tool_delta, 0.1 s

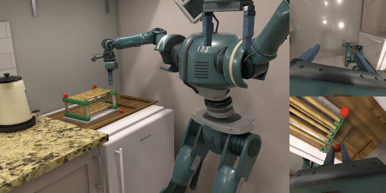R -203 373 1657, -1 100 0, -19 -1 98, 20. L 192 81 741, 0 100 0, -56 0 83, 110. Base. Camera 535, -1 27 96, 100 4 0

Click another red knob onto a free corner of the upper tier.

R495457491501500500490 L500500500 B500500500
